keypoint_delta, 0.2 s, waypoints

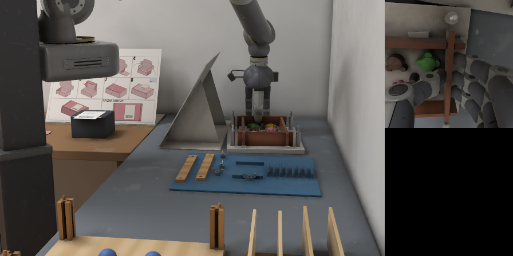R 219 391 1829, 1 100 9, 8 -9 99, 3, tips 0 -14 176, 30 12 178, 0 12 178, -30 12 178. Base. Camera 453, 0 23 97, 100 1 0

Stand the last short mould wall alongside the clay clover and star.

R500500500500499504500500495t500499500i500501500m500500500r500501500 B500500500
